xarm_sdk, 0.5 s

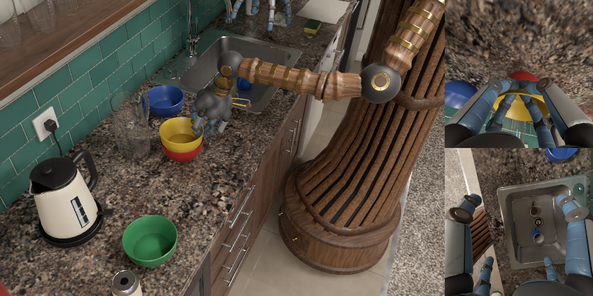R 419 -248 295, 20 15 -97, -13 -98 -17, 195, tips 0 -110 179, 109 0 179, 0 109 179, -109 0 179. L 754 72 84, 29 -14 -95, -49 83 -27, 13, tips 0 12 178, 12 1 178, 0 -21 176, -15 -1 176. Camera 1047 1095 1012, -24 -68 -69, -94 33 1
right.set_servo_cartesian([419.3, -248.1, 295.0, -169.9, -9.9, -9.5])
right.set_gripper_position(850)
right.move_thumb(0.0, -109.6, 178.9)
right.move_index(109.4, 0.0, 179.0)
right.move_middle(0.0, 109.4, 179.0)
right.move_ring(-109.4, 0.0, 179.0)
left.set_servo_cartesian([753.5, 71.7, 83.6, -164.1, 9.6, -146.3])
left.set_gripper_position(58)
left.move_thumb(0.0, 11.8, 177.7)
left.move_index(11.7, 0.7, 178.1)
left.move_middle(0.2, -21.2, 175.9)
left.move_ring(-15.5, -1.2, 176.2)

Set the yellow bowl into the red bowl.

right.set_servo_cartesian([419.5, -248.4, 294.9, -169.9, -9.9, -9.5])
left.set_servo_cartesian([753.6, 71.4, 83.7, -163.9, 9.6, -146.3])
left.set_gripper_position(167)
left.move_thumb(0.0, 25.4, 178.3)
left.move_index(23.9, 0.7, 178.4)
left.move_middle(0.3, -33.6, 178.0)
left.move_ring(-26.1, 0.1, 178.3)
